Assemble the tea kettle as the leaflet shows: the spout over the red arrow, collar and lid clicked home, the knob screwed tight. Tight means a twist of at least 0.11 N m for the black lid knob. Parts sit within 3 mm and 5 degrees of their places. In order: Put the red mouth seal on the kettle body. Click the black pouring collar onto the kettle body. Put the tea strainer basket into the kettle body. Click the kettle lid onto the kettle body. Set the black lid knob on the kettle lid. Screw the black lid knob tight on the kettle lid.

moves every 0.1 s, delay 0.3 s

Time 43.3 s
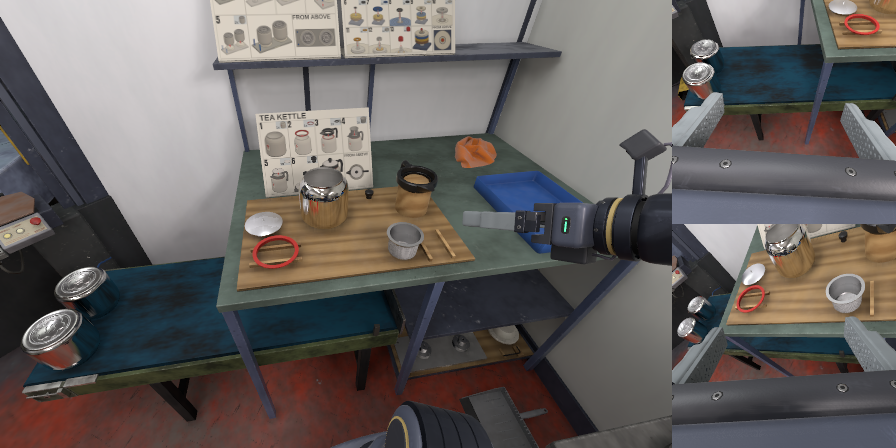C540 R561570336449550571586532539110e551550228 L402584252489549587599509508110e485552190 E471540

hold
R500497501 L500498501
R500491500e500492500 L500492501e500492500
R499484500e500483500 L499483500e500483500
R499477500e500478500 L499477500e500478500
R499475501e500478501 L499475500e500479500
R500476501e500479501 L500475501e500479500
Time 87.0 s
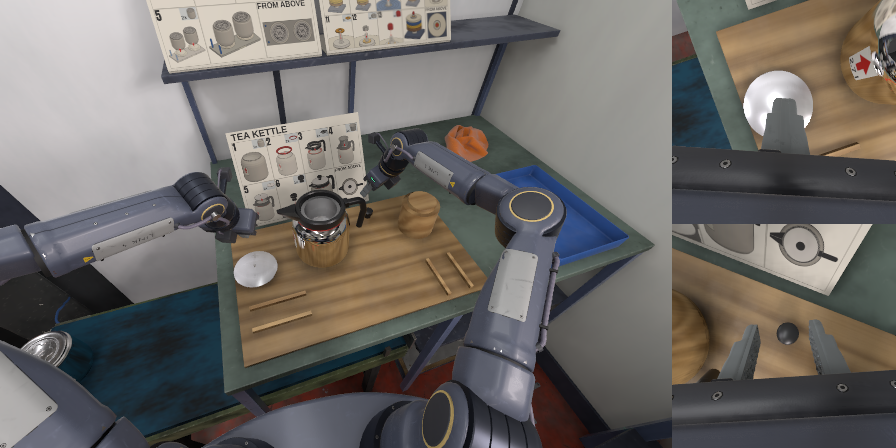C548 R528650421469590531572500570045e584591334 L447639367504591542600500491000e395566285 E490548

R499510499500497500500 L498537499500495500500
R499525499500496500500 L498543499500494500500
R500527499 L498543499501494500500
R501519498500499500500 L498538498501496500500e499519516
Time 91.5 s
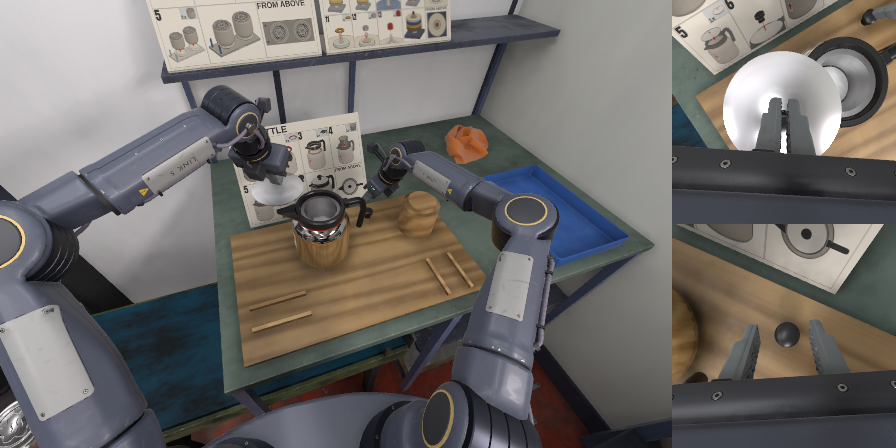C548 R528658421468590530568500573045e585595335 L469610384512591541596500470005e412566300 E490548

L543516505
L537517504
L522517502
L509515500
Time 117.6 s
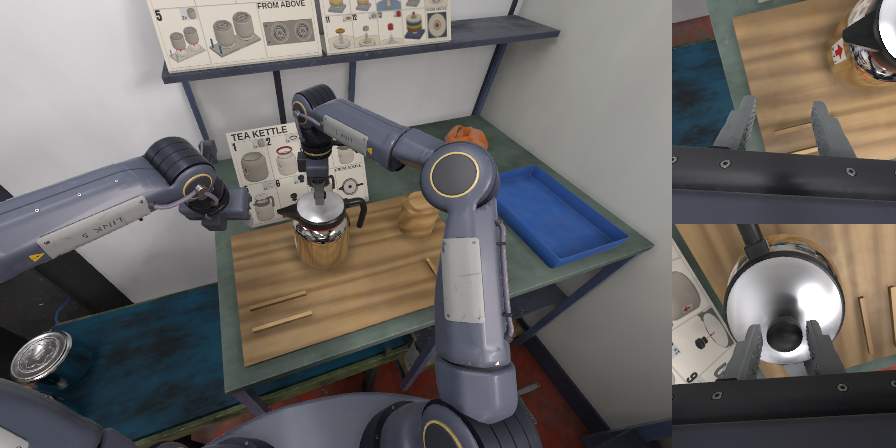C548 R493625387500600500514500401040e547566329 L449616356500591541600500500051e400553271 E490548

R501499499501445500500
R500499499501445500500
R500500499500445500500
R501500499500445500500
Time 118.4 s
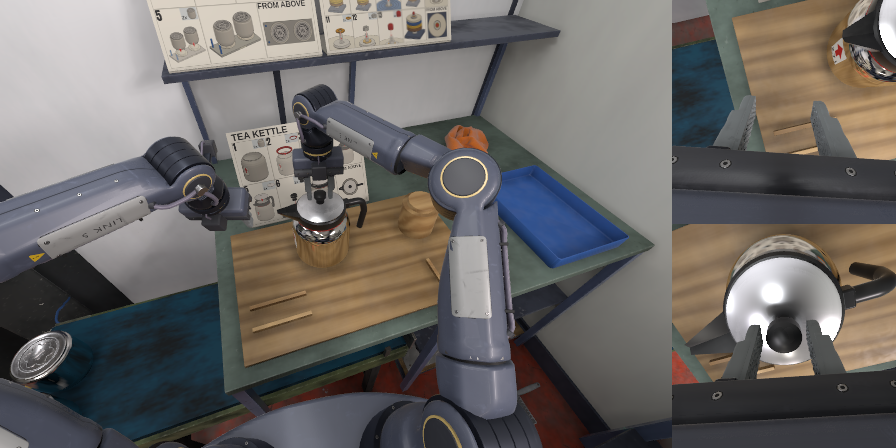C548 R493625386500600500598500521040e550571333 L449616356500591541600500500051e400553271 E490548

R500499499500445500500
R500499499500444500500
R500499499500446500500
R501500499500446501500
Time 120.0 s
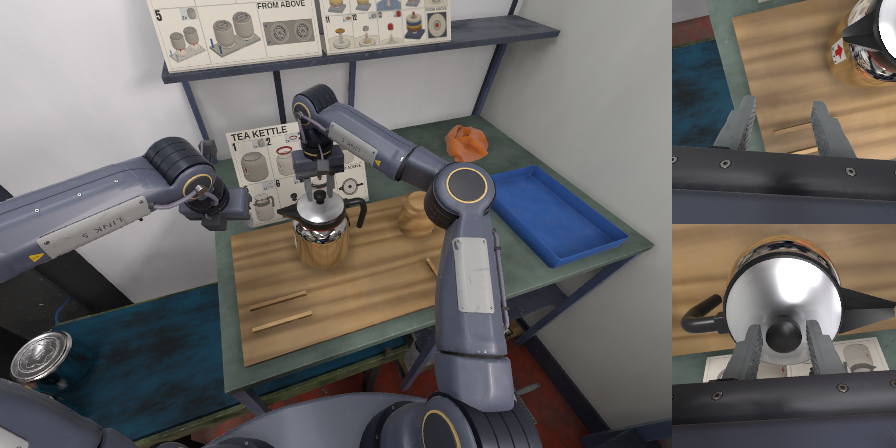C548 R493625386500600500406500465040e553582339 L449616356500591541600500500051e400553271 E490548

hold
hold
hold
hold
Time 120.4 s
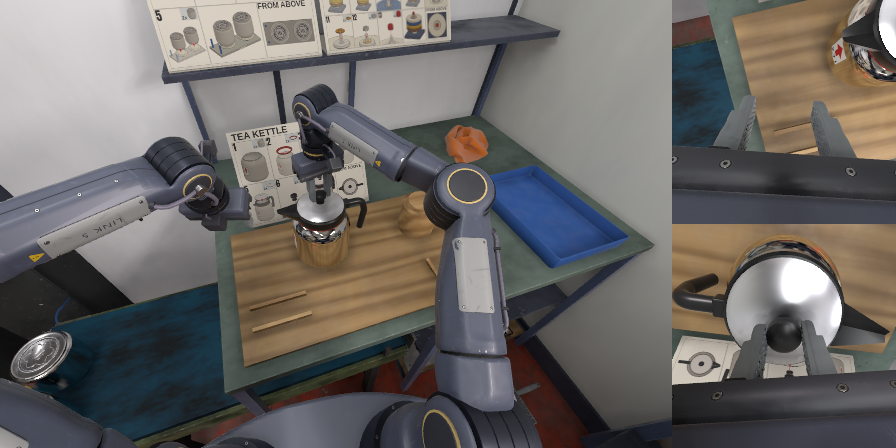C548 R493625386500600500415500448030e553582339 L449616356500591541600500500051e400553271 E490548

R500500499500523500500
R500501499500546500500
R500501499500555500500
R500502499500554500500
R501503499500555500500
R501503499500555500500
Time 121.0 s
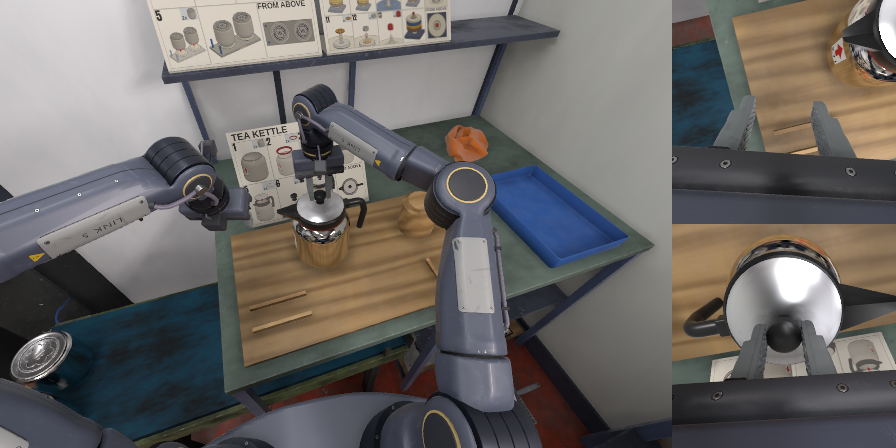C548 R493625387500600500401500489030e553581339 L449616356500591541600500500051e400553271 E490548

R501503499500555500500
R501503499500555500500
R501503499500555500500
R501503499500555500500
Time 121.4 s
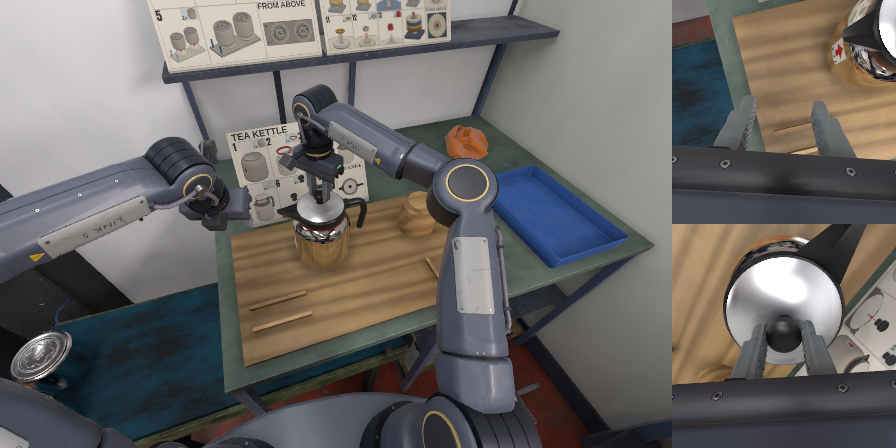C548 R493625387500600500424500565030e553579337 L449616356500591541600500500051e400553272 E490548

R501503499500555500500
R501503499500556500500
R501503499500555500500
R501503499500555500500
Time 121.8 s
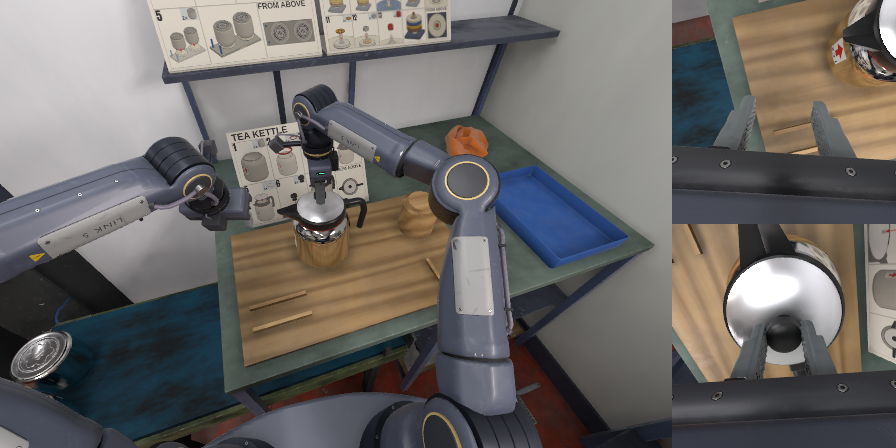C548 R493625387500600500496500600030e552576336 L449616356500591541600500500051e400553272 E490548

R501503499500555500500
R501503499500555500500
R501503499500556500500
R500503499500556500500
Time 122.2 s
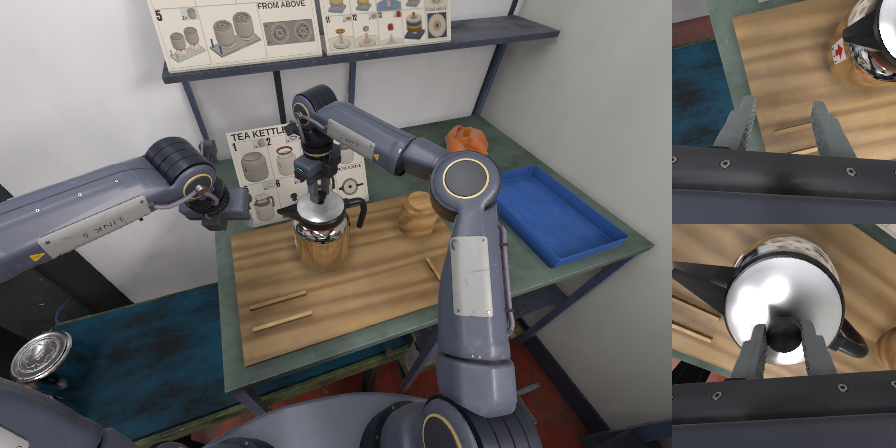C548 R493625387500600500570500571030e551573335 L449616356500591541600500500051e400553272 E490548

R500503499500556500500
R500503499500554500500
R501503499500555500500
R500503499500554500500
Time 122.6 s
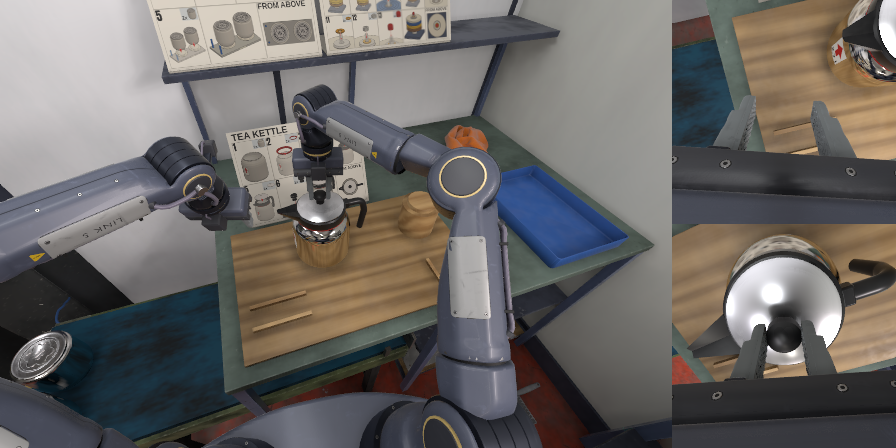C548 R493625387500600500600500497030e550571333 L449616356500591541600500500051e400553272 E490548

R500503499500555500500
R500502499500555500500
R500501499500555500500
R500501499500554500500
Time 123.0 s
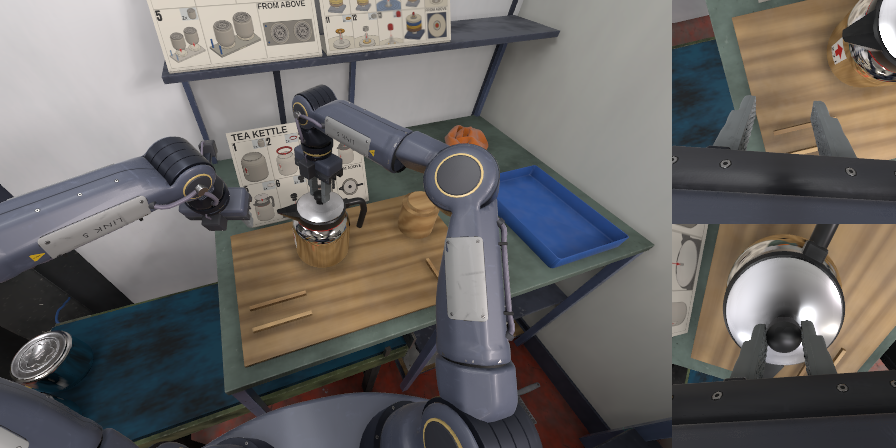C548 R493625387500600500566500425030e548568331 L449616356500591541600500500051e400553272 E490548

R500500499500555500500
R500500499500551500510
R500499499500533500500
R500499499500512500500
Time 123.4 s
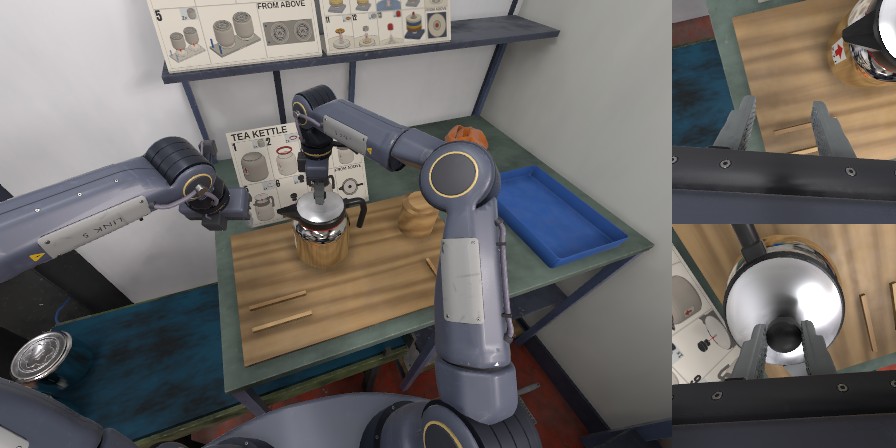C548 R493625387500600500490500401030e546565329 L449616356500591541600500500051e400553272 E490548

hold
hold
hold
hold
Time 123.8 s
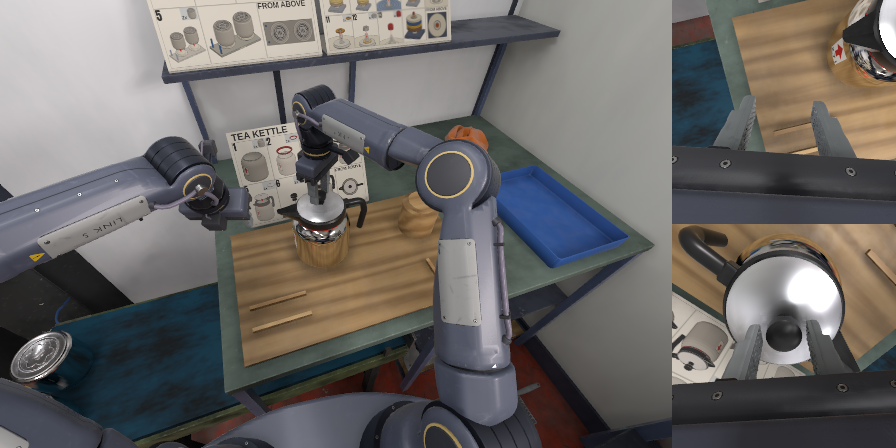C548 R493625387500600500452500412040e545564328 L449616356500591541600500500051e400553271 E490548

R501500499500477500500
R501500499500454500500
R501500499500445500500
R501499499500445500500
R501499498500445500500
R501500499500445501500
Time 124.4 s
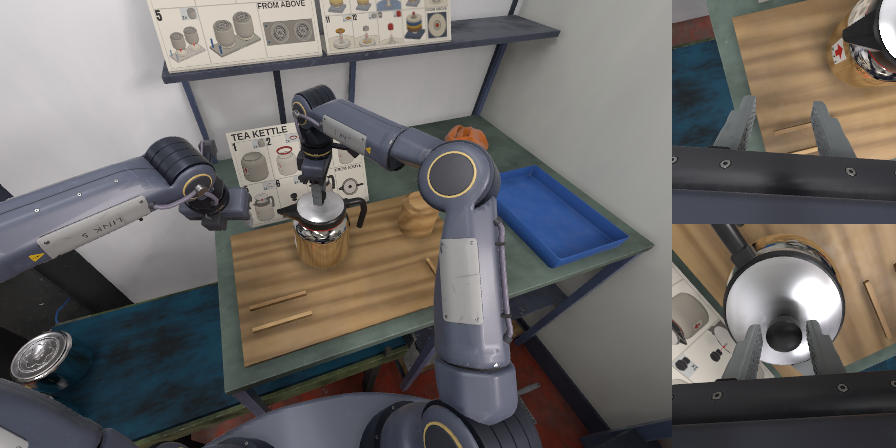C548 R493625387500600500493500400040e546565329 L449616356500591541600500500051e400553271 E490548

R500500499500445501500
R500499499500445500500
R501499499501446500500
R501500499501445500500
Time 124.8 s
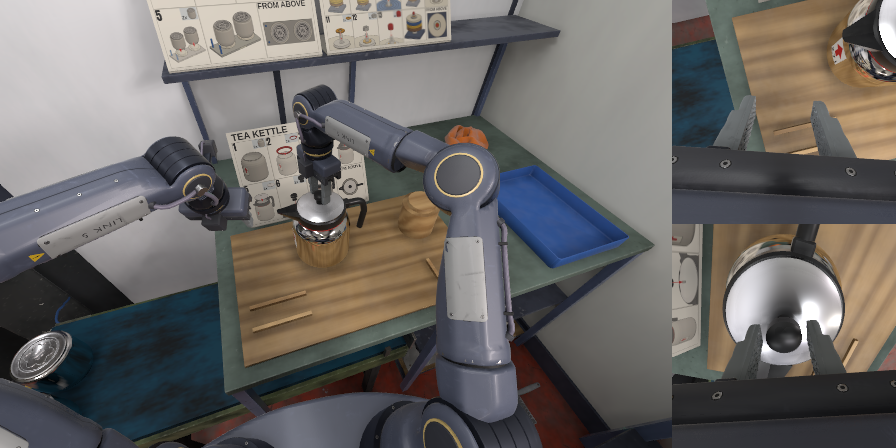C548 R493625387500600500569500428040e548567331 L449616356500591541600500500051e400553271 E490548

R500500498500445500500
R500499498500445500500
R501499499500444500500
R501499499500445500500
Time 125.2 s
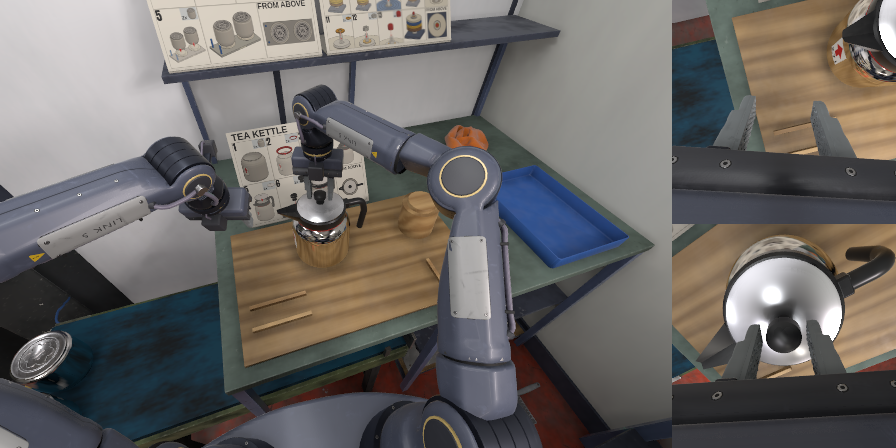C548 R493625387500600500600500500040e550570332 L449616356500591541600500500051e400553271 E490548

R501500499500446500500
R501500499500444500500
R500499499500445500500
R500499499500446500500
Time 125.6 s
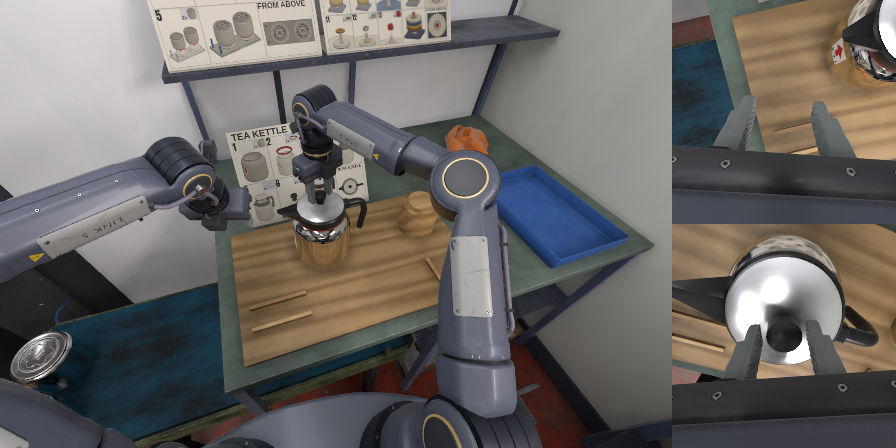C548 R493625386500600500568500574040e551573334 L449616356500591541600500500051e400553271 E490548

R501500499500445500500
R501500499500445500500
R500499499500445500500
R500499498500444500500
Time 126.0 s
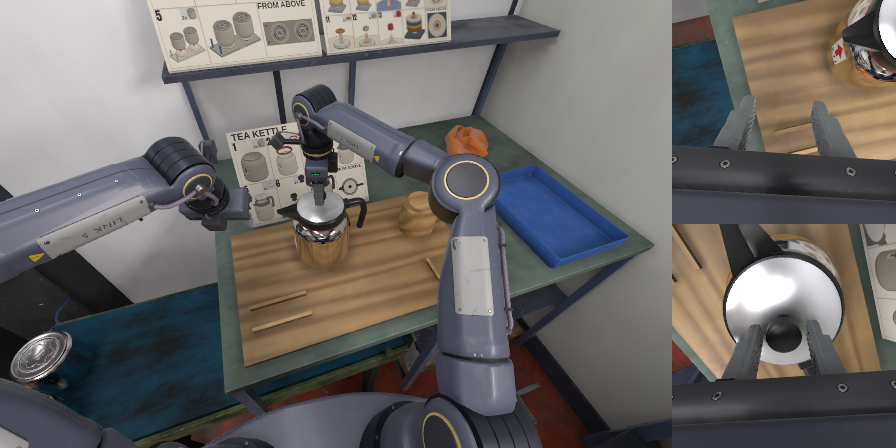C548 R493625386500600500492500600040e552576336 L449616356500591541600500500051e400553271 E490548

R501499498500446500500
R501499499500446500500
R500500499500444500500
R500500499500445500500
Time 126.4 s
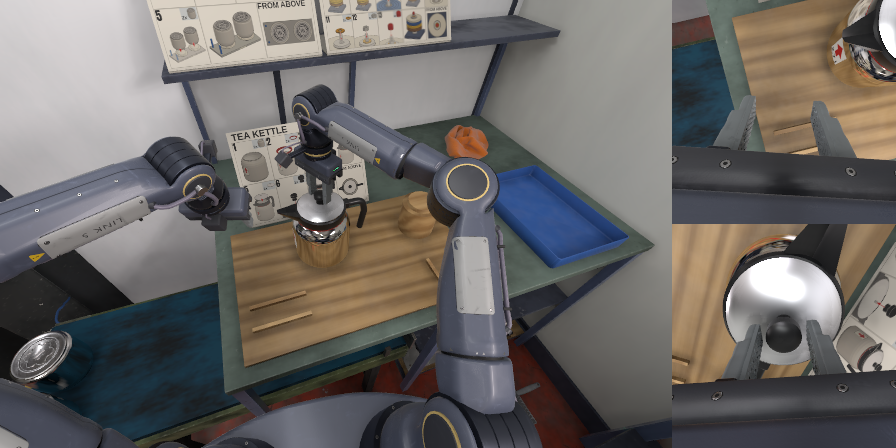C548 R493625386500600500421500562040e553578337 L449616356500591541600500500051e400553271 E490548

R501499499500445500500
R501499499500448500481
R500499499500468500500
hold
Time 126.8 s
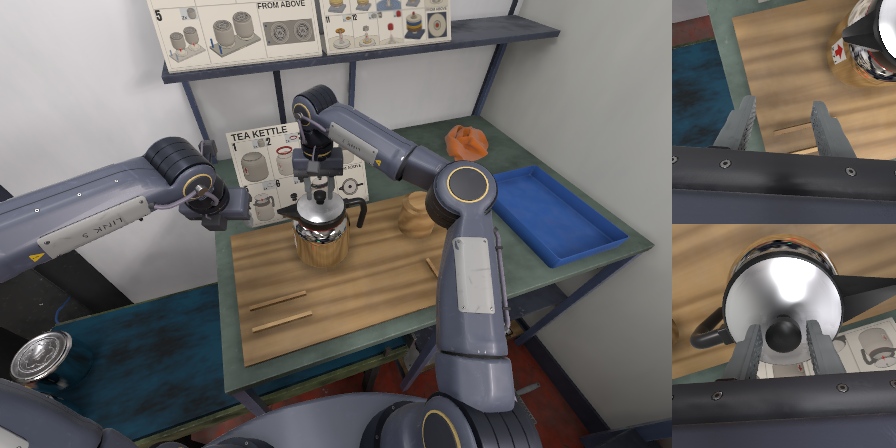C548 R493625386500600500401500484040e553581338 L449616356500591541600500500051e400553271 E490548

hold
hold
hold
hold
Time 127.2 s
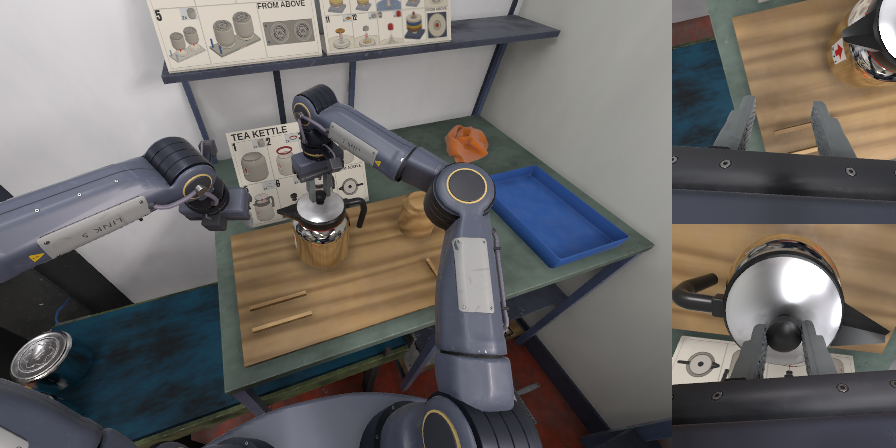C548 R493625387500600500415500448030e553582339 L449616356500591541600500500051e400553271 E490548

R501500498500523500500
R501501498500546500500
R501501499500554500500
R501502499500554500500e499500500
R500503498500556500500
R500503498500556500500
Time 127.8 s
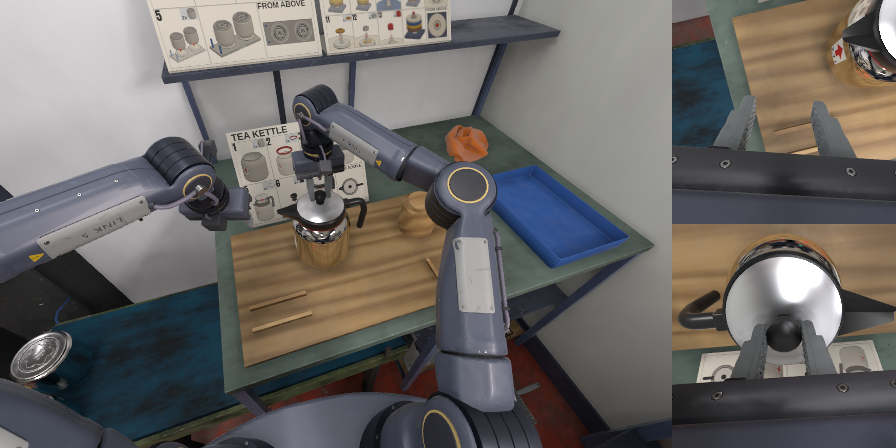C548 R493625386500600500402500479030e553581338 L449616356500591541600500500051e400553271 E490548

R500503499500556500500
R500503499499555500500
R500503499500556500500
R500503498500555500500
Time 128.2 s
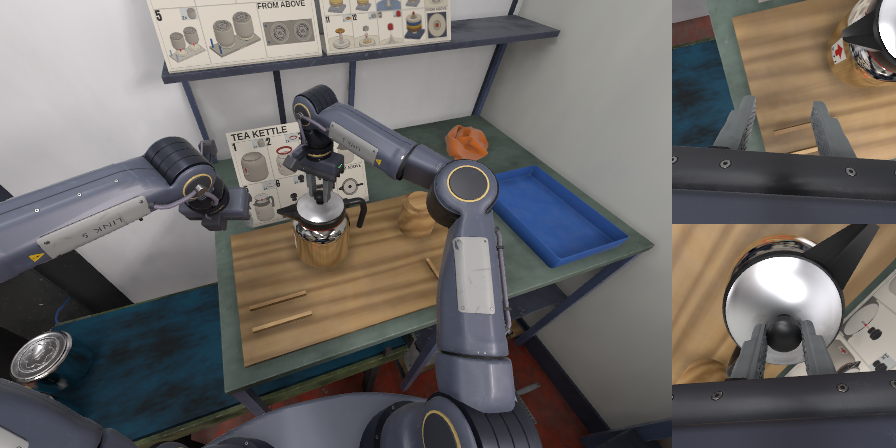C548 R493625387500600500418500557030e553579338 L449616356500591541600500500051e400553271 E490548

R500503499499555500500
R500503499499554500500
R500503499500554500500
R500503499500555500500
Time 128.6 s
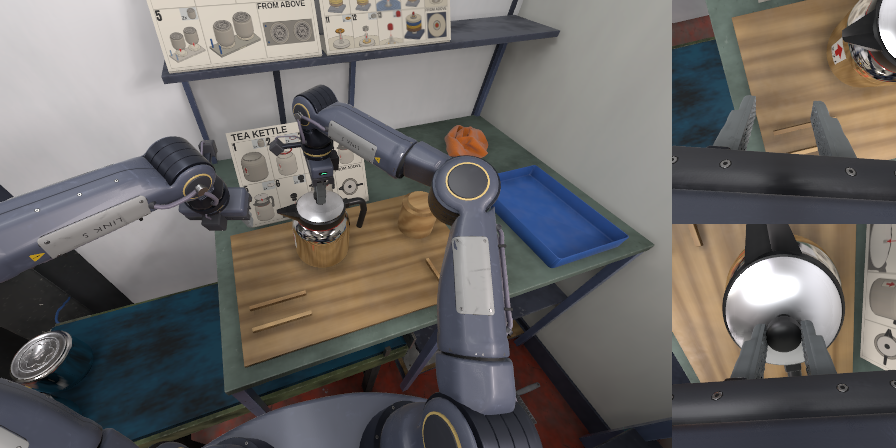C548 R493625387500600500487500599030e552577336 L449616356500591541600500500051e400553272 E490548

R500503499500554500500
R500503499500556500500
R500503499500555500500
R500503499500556500500
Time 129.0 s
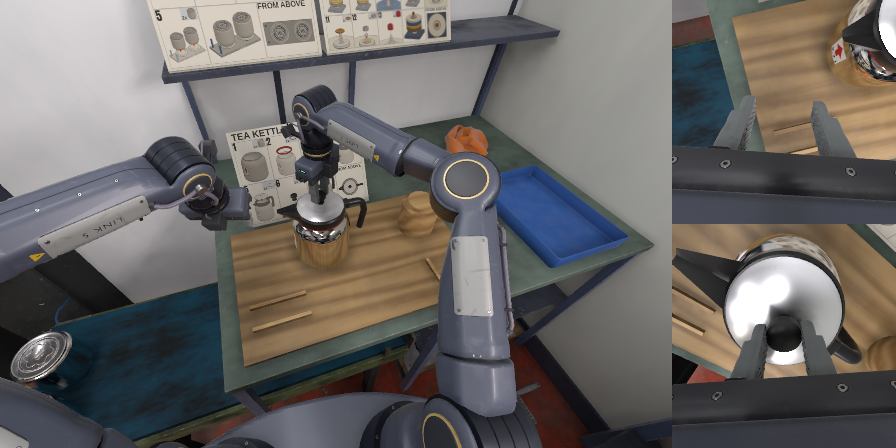C548 R493625387500600500562500578030e551574335 L449616356500591541600500500051e400553272 E490548

R500503499500555500500
R500503499500555500500
R501503499500555500500
R501503499500555501500
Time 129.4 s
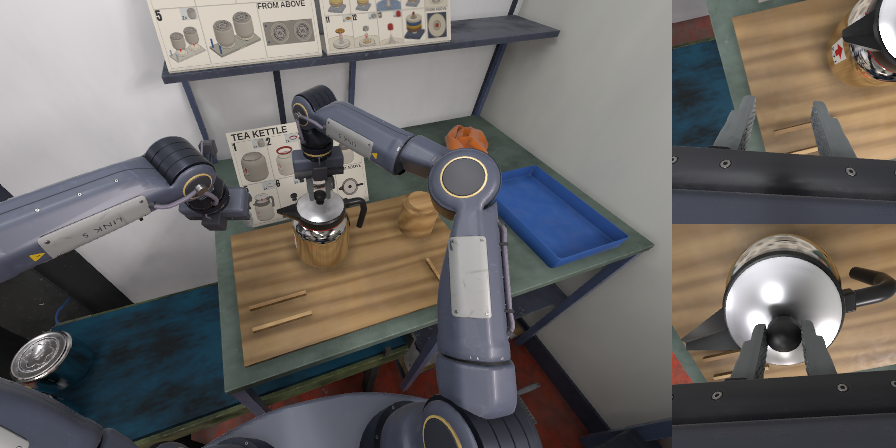C548 R493625387500600500600500506030e550571333 L449616356500591541600500500051e400553272 E490548

R501503499500556500500
R501502499500556500500
R501501499500554500500
R501501499500554500500
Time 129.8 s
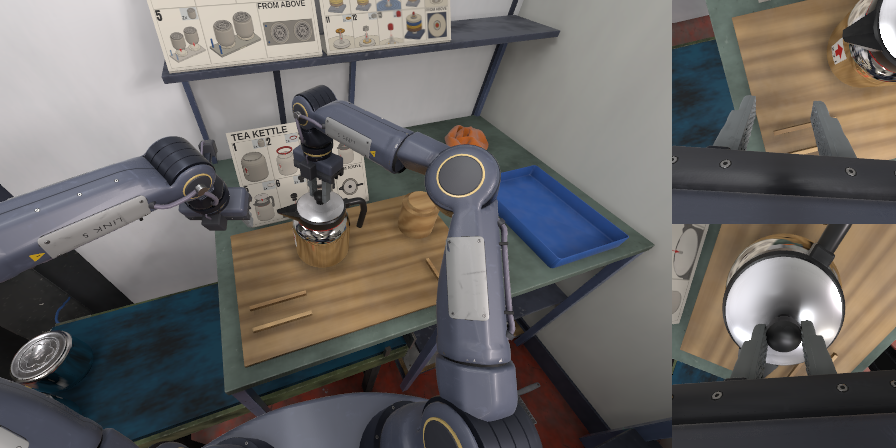C548 R493625387500600500573500432030e549568331 L449616356500591541600500500051e400553272 E490548

R501500499500555500500
R501500499500552500510
R501499499500533500500
R501499499500511500500
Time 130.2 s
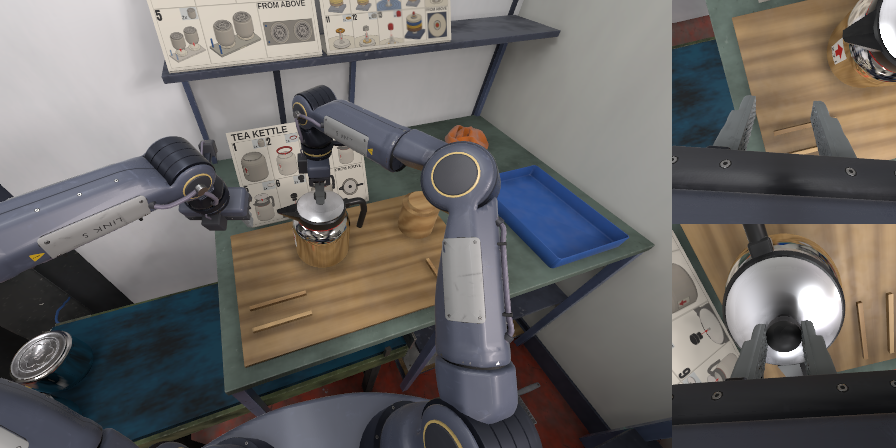C548 R493625387500600500499500400030e547566329 L449616356500591541600500500051e400553271 E490548

hold
hold
hold
hold
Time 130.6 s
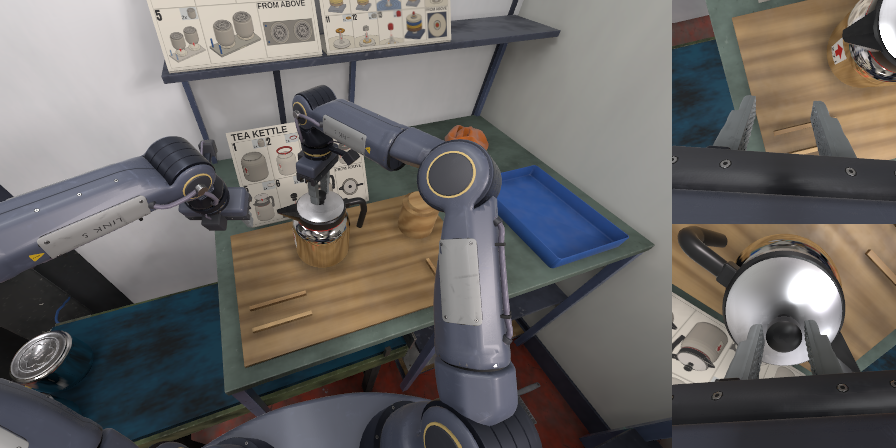C548 R493625387500600500451500413040e545564328 L449616356500591541600500500051e400553271 E490548

R500500499500480500500
R500500499500459500500
R501500499500452500500
R501499499500452500500
R501499498500451500500
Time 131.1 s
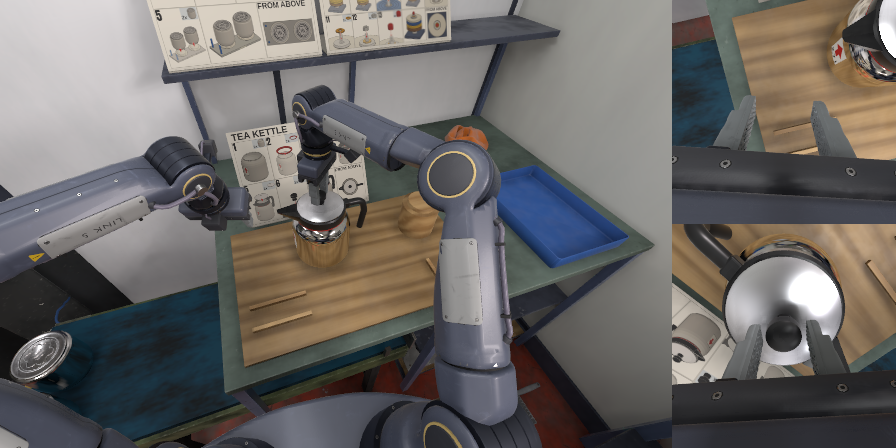C548 R493625387500600500470500404040e546565328 L449616356500591541600500500051e400553271 E490548

R501500499500451500500
R501500499500450500500
R500499499500451501500
R501499499500451501500
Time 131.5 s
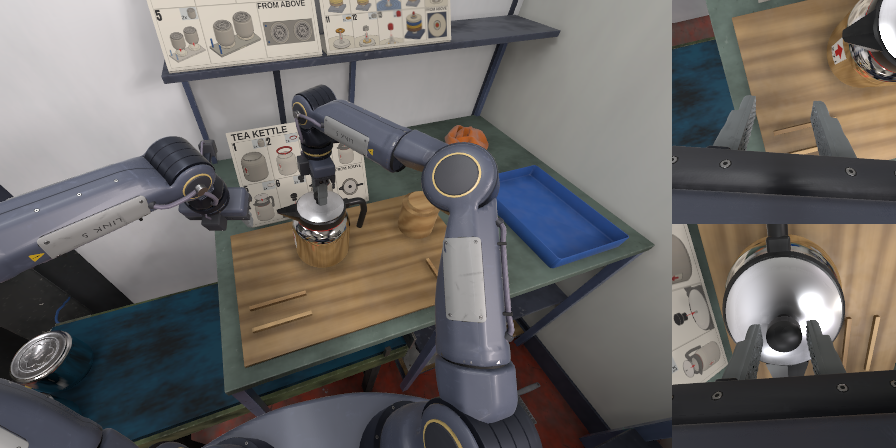C548 R493625386500600500541499409040e547567330 L449616356500591541600500500051e400553271 E490548

R501499499501451500500
R500500498501450500500
R500500498500451500500
R501499499500451500500
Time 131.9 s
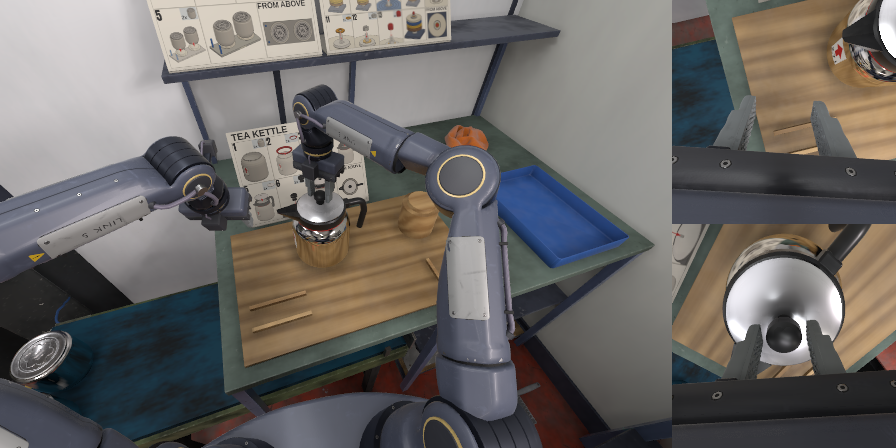C548 R493625387500600500592500461040e549569332 L449616356500591541600500500051e400553271 E490548

R501499499500452500500
R500500499500452500500
R500500499500455500482
R501499499500472500500
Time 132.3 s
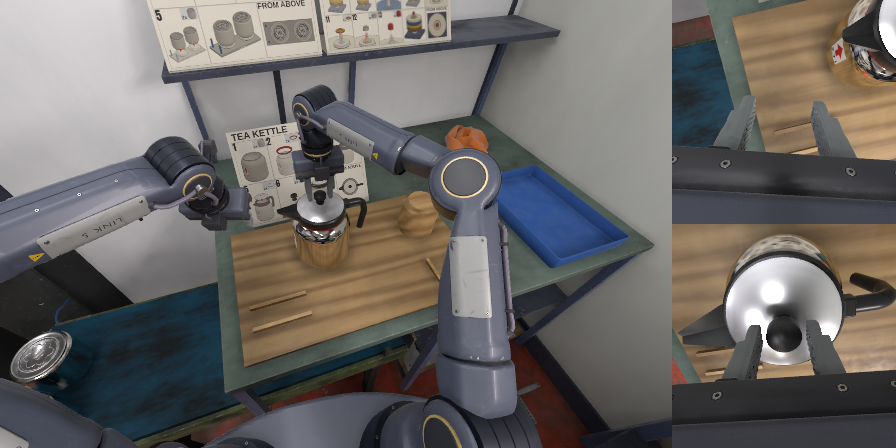C548 R493625386500600500595500532040e551572333 L449616356500591541600500500051e400553271 E490548

hold
hold
hold
hold
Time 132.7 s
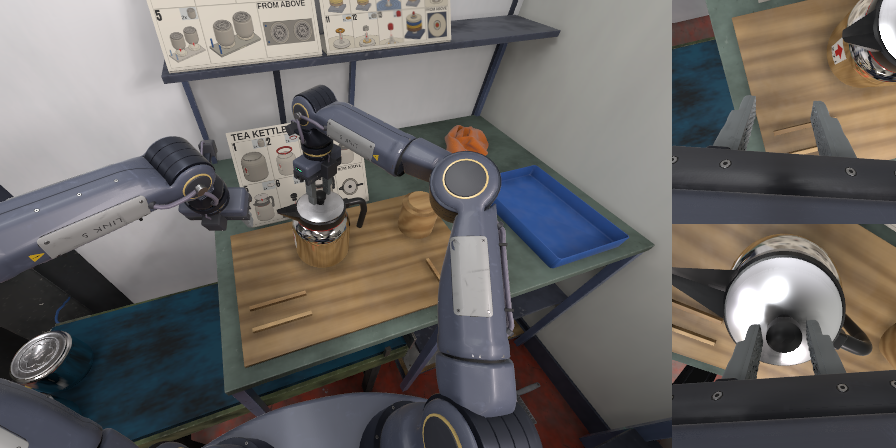C548 R493625386500600500566500575035e551574335 L449616356500591541600500500051e400553271 E490548

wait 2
R500500499500521500500
R500501499500541500500
R500501499500549500500
R501502499500550500500
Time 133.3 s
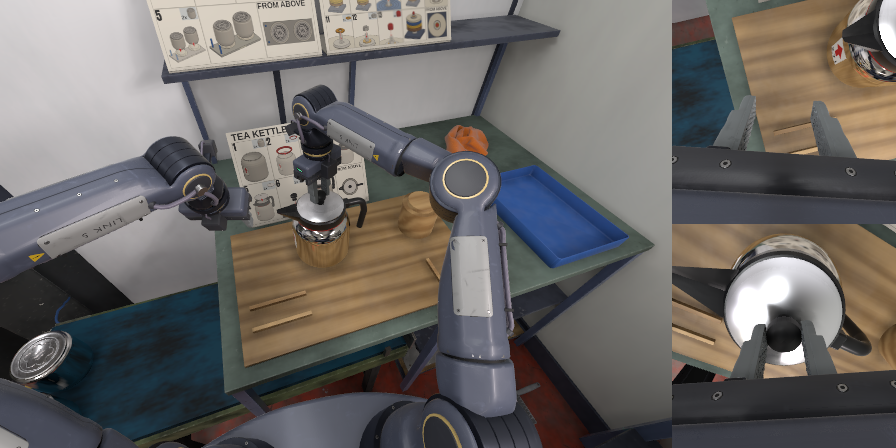C548 R493625386500600500569500573030e551574335 L449616356500591541600500500051e400553271 E490548

R501503499500549500500
R501503499500551500500
R500504499500550500500
R500505499500548500500
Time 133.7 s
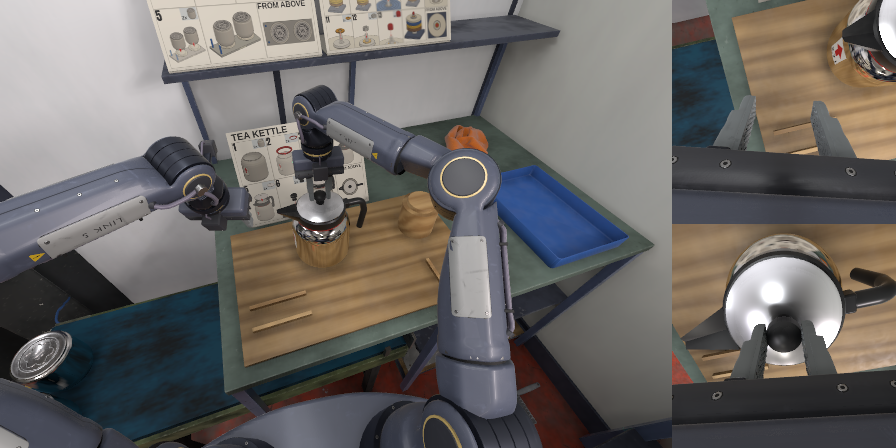C548 R493626387500600500600500508030e550572334 L449616356500591541600500500051e400553271 E490548

R501505499500536500500
R501506499500524500500
R501506499500517500500
R501506499500516500500
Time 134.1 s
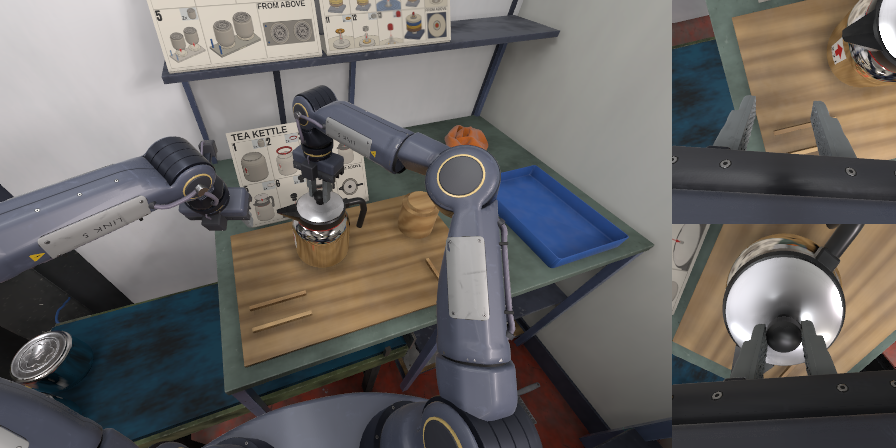C548 R493626387500600500581500441030e549569332 L449616356500591541600500500051e400553272 E490548

R500506499500516500500
R500506499500516500500
R501506499500516500500
R501506499500516500500
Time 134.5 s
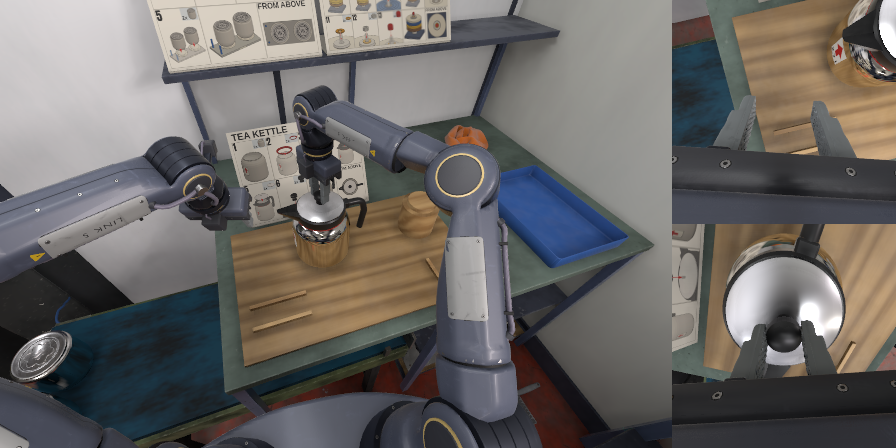C548 R493626387500600500562500421030e548568331 L449616356500591541600500500051e400553272 E490548

R501506499500516500500
R501506499500516500500
R501506499500516500500
R501506499500515500500
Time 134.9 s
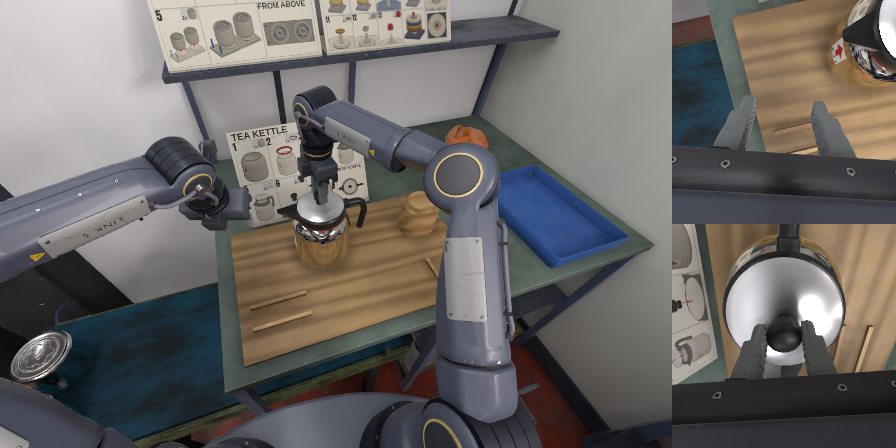C548 R493626387500600500541500409030e548567331 L449616356500591541600500500051e400553272 E490548

R500506499500512500500
R500506499500508500500
R501506499500506500500
R501506499500506500500
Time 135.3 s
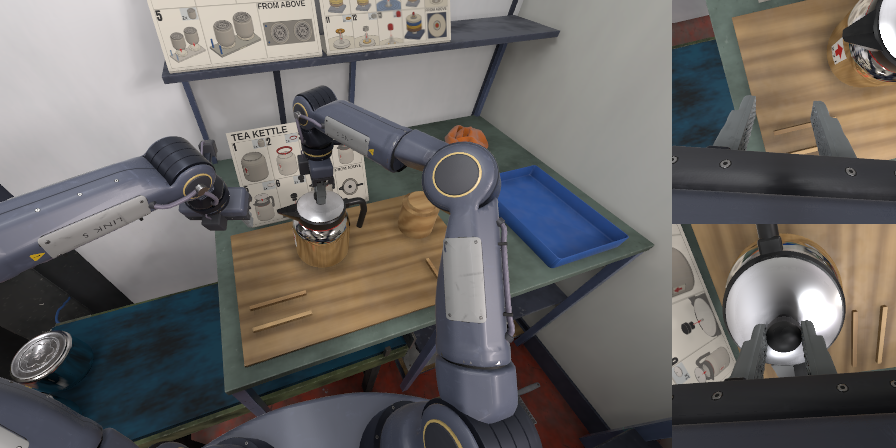C548 R493626387500600500520500402030e547566330 L449616356500591541600500500051e400553272 E490548

R501499499500499500500
hold
hold
hold
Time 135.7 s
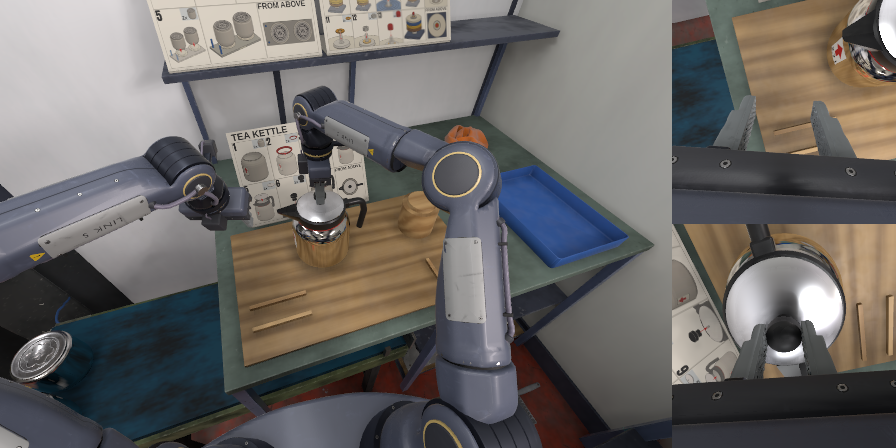C548 R493626387500600500512501401030e547566330 L449616356500591541600500500051e400553272 E490548

hold
R500499499500499500510
hold
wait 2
R501500498
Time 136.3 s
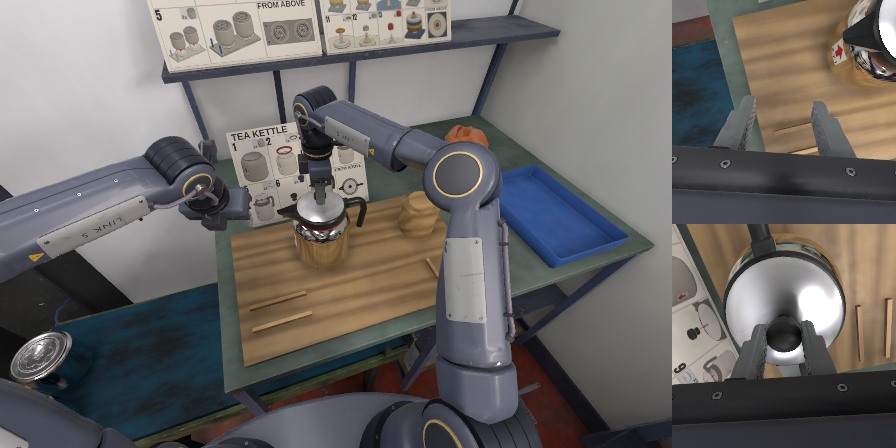C548 R493626387500600500515501401030e547566329 L449616356500591541600500500051e400553271 E490548

hold
R501496499
R501489499
R504481498
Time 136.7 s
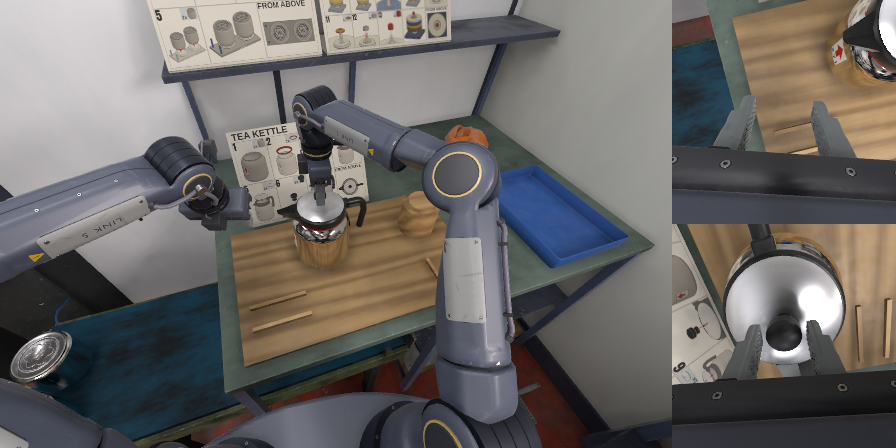C548 R493626387500600500516501401040e547566330 L449616356500591541600500500051e400553271 E490548

R512474498502500500500
R524474496505500500503
R538481494509500500500
R548486493511500500505
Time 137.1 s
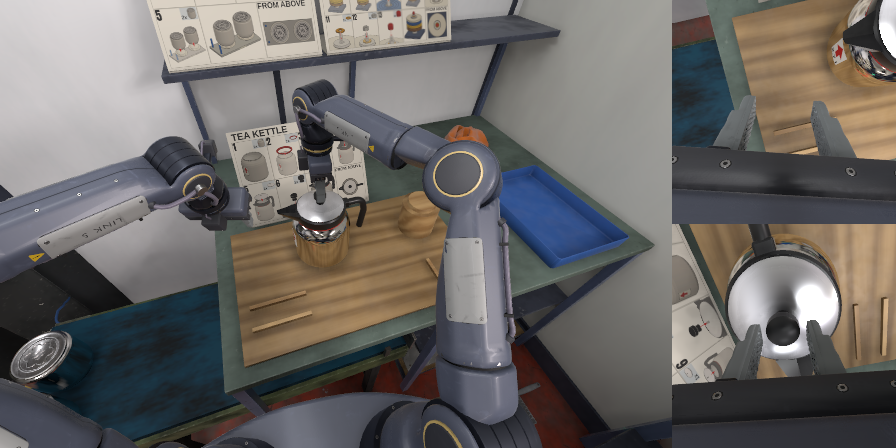C548 R493621386500600500516500401040e547565329 L449616356500591541600500500051e401553271 E490548

R552490492510500500500
R552493492509500500504
R551494492508500500500
R552494492508500500500
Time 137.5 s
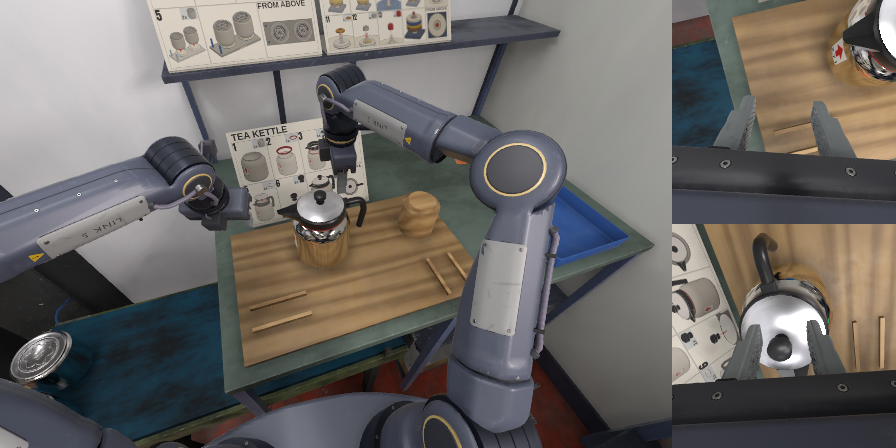C548 R508613385500599512516512402043e561555319 L449616356500591541600500500051e400553271 E490548

R550494492508500500500
R546494492507500500503
R536495493506500500500
R524497496504500500500
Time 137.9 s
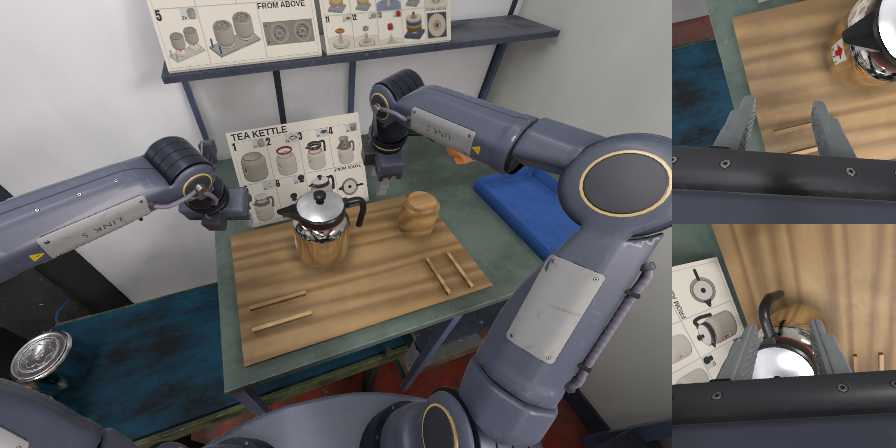C548 R530610382499597525516525404047e575547303 L449616356500591541600500500051e400553271 E490548

R511498498
hold
hold
hold
